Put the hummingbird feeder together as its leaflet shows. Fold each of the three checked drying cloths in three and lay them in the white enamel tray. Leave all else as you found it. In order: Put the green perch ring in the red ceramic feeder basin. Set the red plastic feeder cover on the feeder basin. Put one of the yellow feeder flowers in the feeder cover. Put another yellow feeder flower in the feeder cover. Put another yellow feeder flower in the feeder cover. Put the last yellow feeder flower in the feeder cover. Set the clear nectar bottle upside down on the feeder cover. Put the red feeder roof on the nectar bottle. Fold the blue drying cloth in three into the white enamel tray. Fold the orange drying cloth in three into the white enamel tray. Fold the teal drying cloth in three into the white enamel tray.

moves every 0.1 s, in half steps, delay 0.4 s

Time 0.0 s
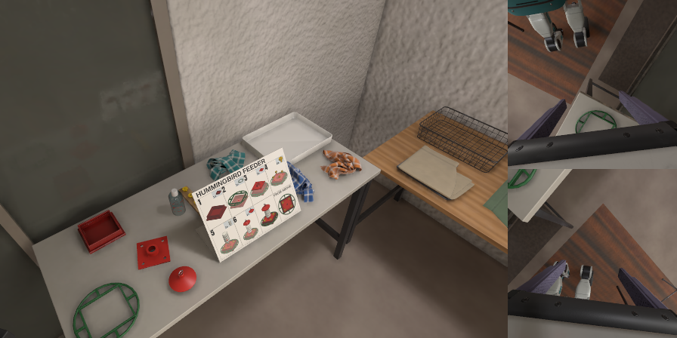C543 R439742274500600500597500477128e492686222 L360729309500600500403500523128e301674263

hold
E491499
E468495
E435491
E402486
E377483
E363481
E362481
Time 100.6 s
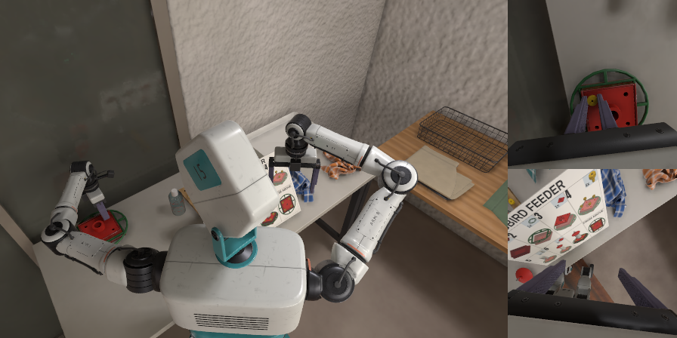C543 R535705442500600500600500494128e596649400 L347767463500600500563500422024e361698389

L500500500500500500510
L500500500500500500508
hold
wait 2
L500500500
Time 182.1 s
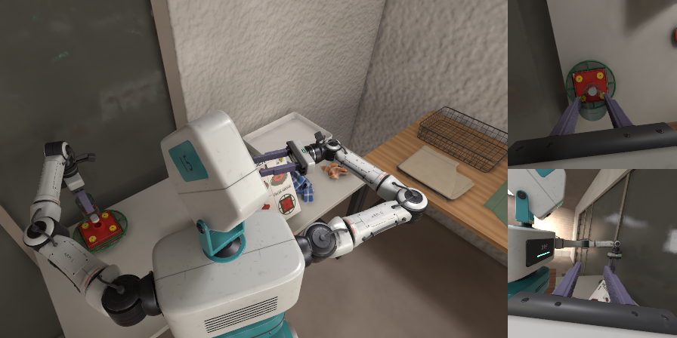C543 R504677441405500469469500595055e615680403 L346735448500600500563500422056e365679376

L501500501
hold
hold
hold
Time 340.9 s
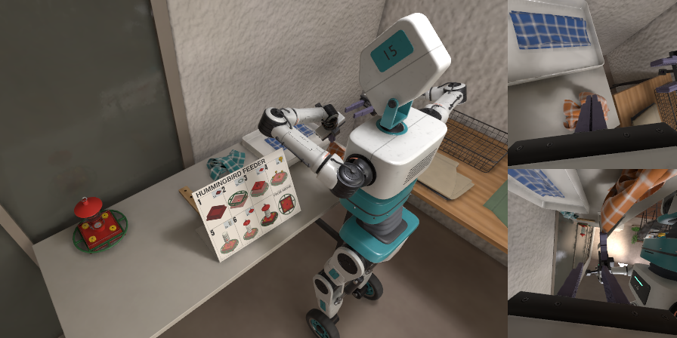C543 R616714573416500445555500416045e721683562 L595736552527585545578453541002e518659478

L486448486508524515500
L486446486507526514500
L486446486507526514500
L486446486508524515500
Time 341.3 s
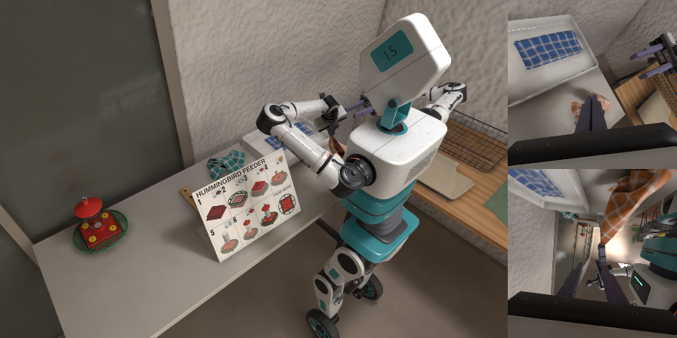C543 R616714573416500446554500416045e721683562 L592724549525585546589461523002e517652472

L487448484508524515500
L486446486508524515500
L485446487507524514500
L485446490507524514500
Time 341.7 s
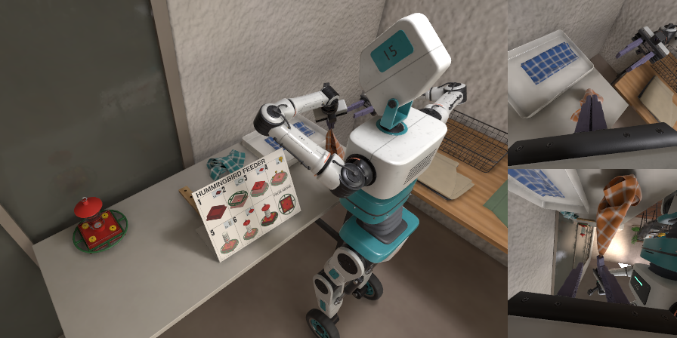C543 R616714573416500446554500416045e721683562 L588713546525585546595470503002e514648466

L484446491507522514500
L484446491507522514500e501484480
L484446491507522514500
L484446491507522514500
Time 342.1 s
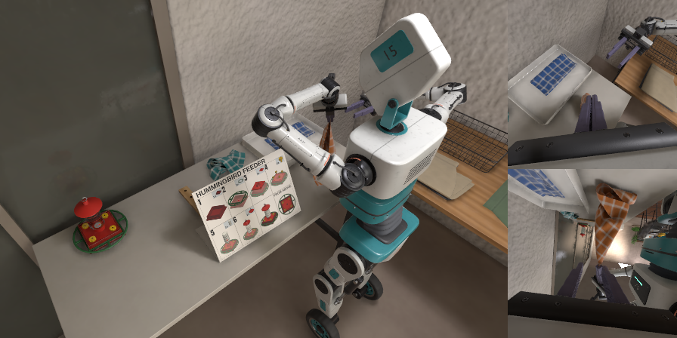C543 R616714573416500446554500416045e721683562 L585701542524585547597481484002e513646460

L484446491507522514500
L485446490507522514500
L483446489507522514500
L482446490507522514500
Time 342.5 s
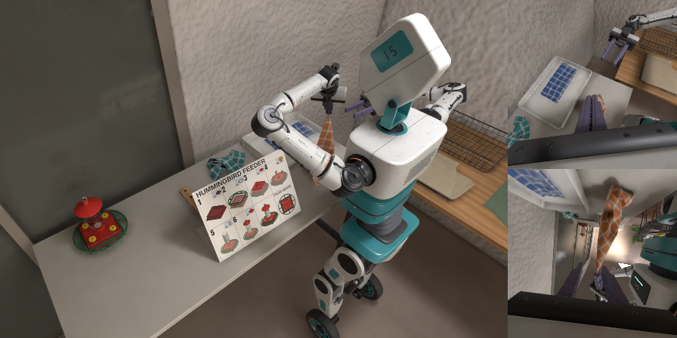C543 R616714573416500446554500416045e721683562 L582689540523585548594493467002e513643456

L484446491508522512500
L484446491508522512500
L484446491507522514500
L484448491507520514500
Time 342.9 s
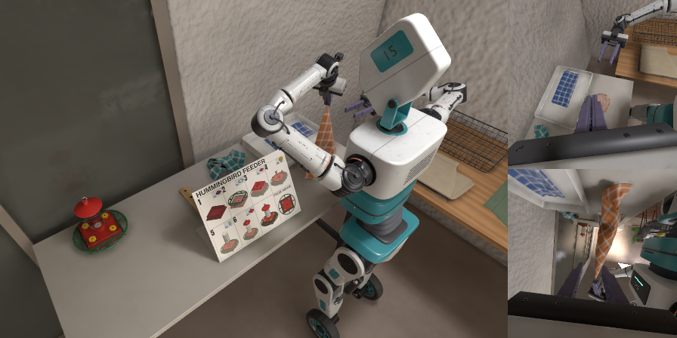C543 R616714573416500446554500416045e721683562 L578677538523584548587504451002e513641453

L488458492507516511500
L491470495504512508500
L496484499502506504500
hold
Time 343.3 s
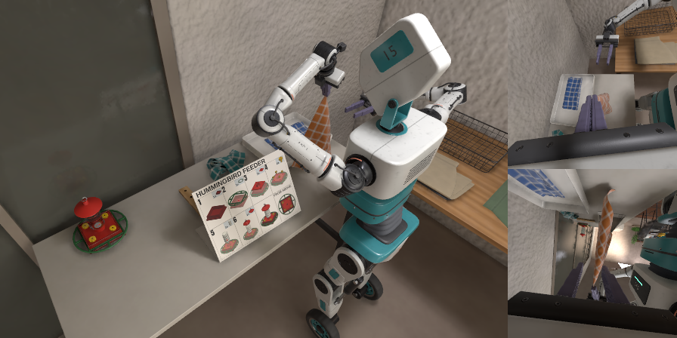C543 R616714573416500446554500416045e721683562 L575665536523584549577515438002e513639452

L500500500
hold
hold
hold
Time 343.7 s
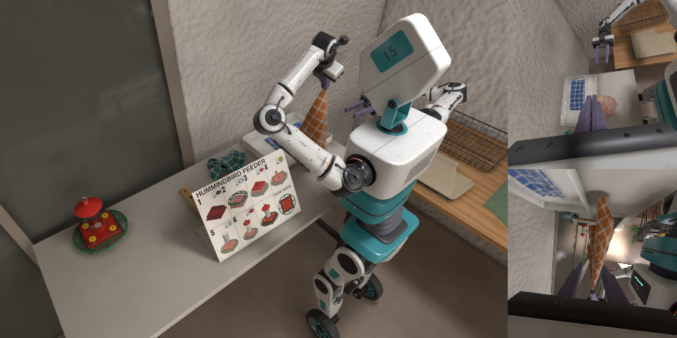C543 R616714573416500446554500416045e721683562 L573658535523584550570522432002e514638452

hold
hold
hold
hold
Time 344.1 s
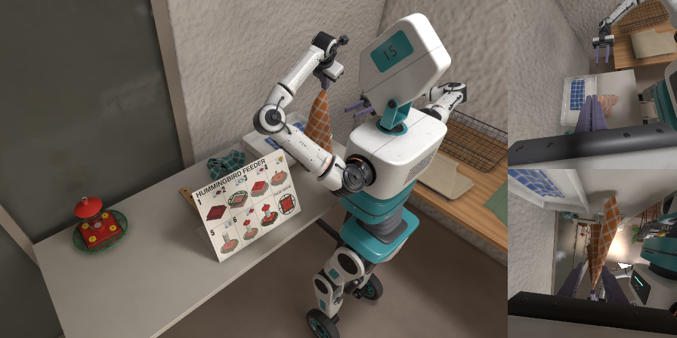C543 R616714573416500446554500416045e721683562 L573658535523584550570522432002e514638451

hold
hold
hold
hold
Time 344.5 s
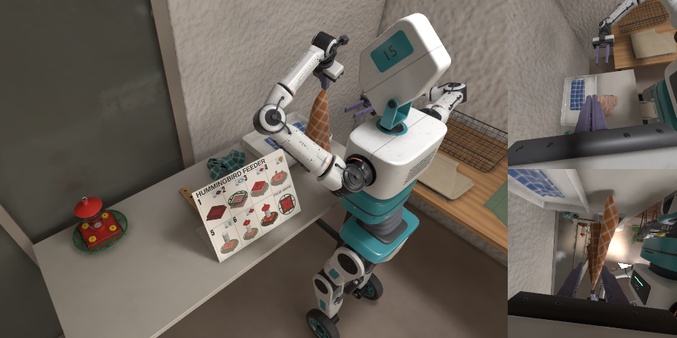C543 R616714573416500446554500416045e721683562 L573658535523584550570522432002e514638451

hold
hold
hold
hold
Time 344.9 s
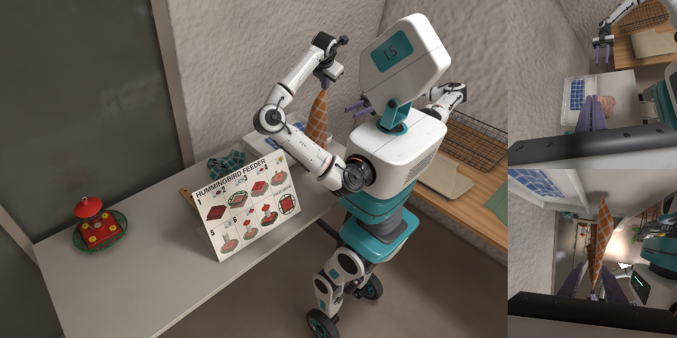C543 R616714573416500446554500416045e721683562 L573658535523584550570522432002e514638451

hold
hold
hold
hold
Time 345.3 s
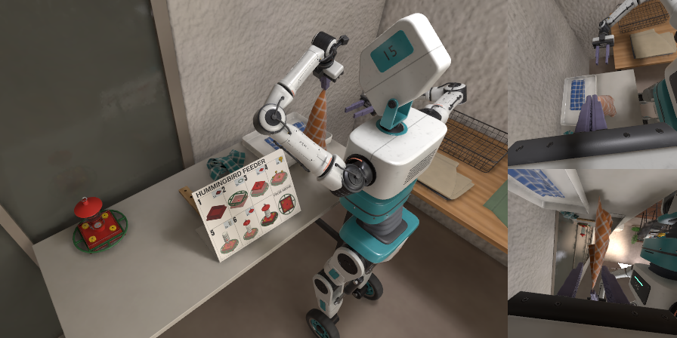C543 R616714573416500446554500416045e721683562 L573658535523584550570522432002e514638451

hold
hold
hold
hold
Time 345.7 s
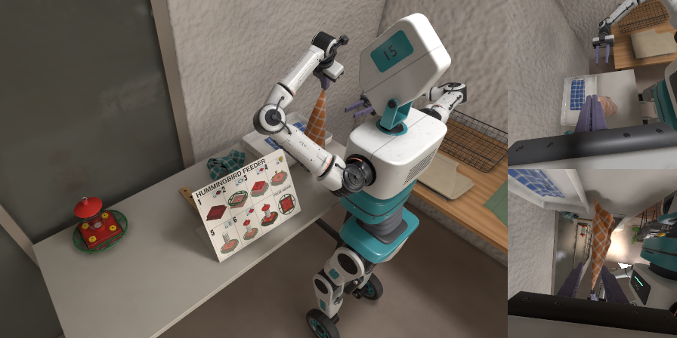C543 R616714573416500446554500416045e721683562 L573658535523584550570522432002e514638451

hold
hold
hold
hold
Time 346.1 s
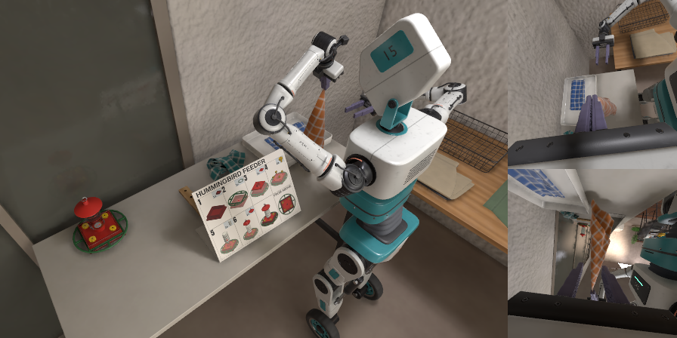C543 R616714573416500446554500416045e721683562 L573658535523584550570522432002e514638451

hold
hold
hold
hold
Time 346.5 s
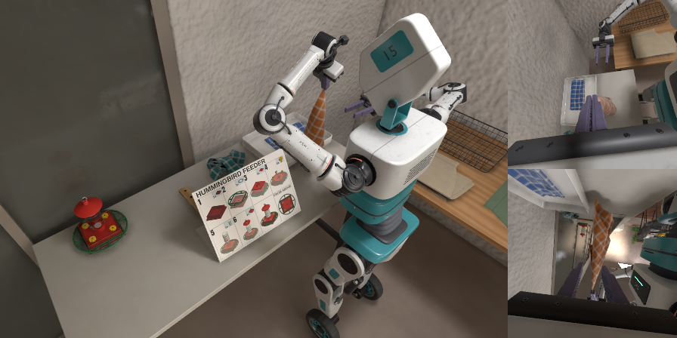C543 R616714573416500446554500416045e721683562 L573658535523584550570522432002e514638451

hold
hold
hold
hold
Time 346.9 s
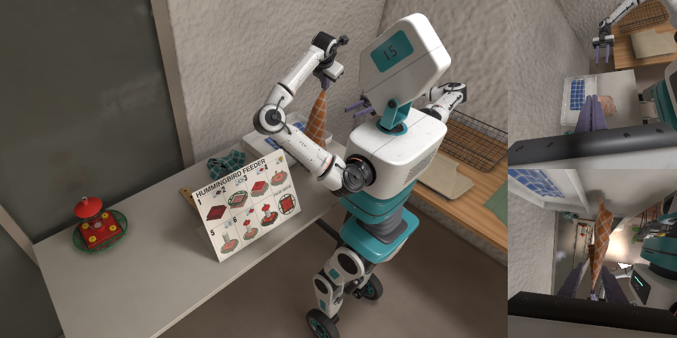C543 R616714573416500446554500416045e721683562 L573658535523584550570522432002e514638451

hold
hold
hold
hold
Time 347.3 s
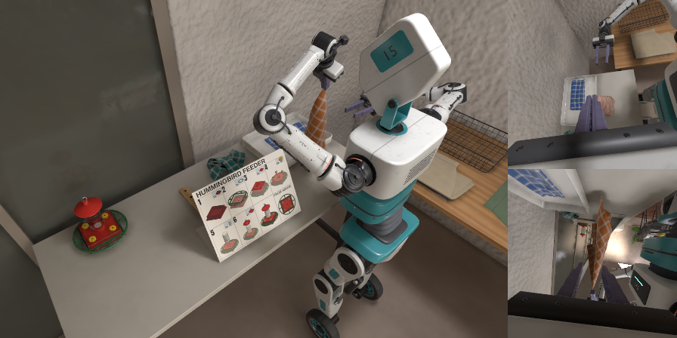C543 R616714573416500446554500416045e721683562 L573658535523584550570522432002e514638451

hold
hold
hold
hold
